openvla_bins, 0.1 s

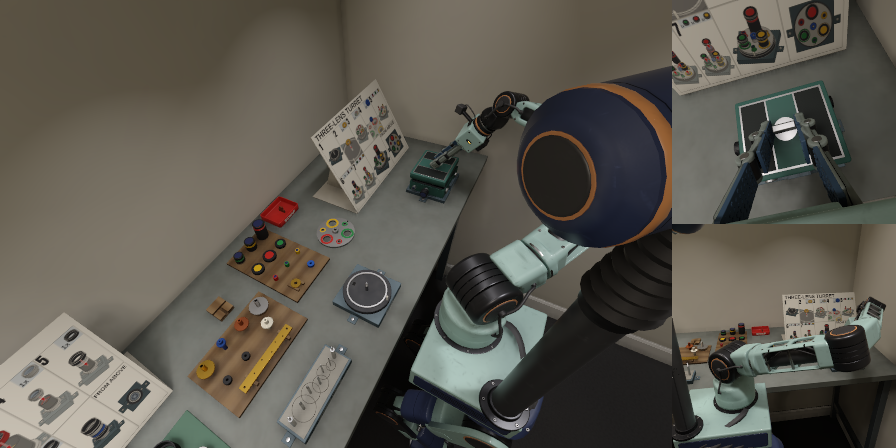R 347 -218 1096, -42 35 84, 52 -66 54, 31. Base. Camera 809, -10 -67 -74

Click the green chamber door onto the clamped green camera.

128 128 128 129 129 127 0 128 128 128
